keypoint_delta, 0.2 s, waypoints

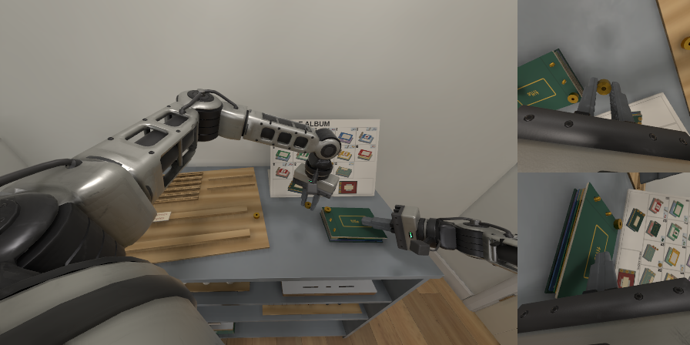R 331 438 331, -61 50 61, -36 -86 35, 0. L 156 405 371, -1 100 0, -80 -1 60, 20. Base. Camera 501, 0 60 80, 100 0 0

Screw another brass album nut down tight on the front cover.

R500500500 L527508487500499485504499515
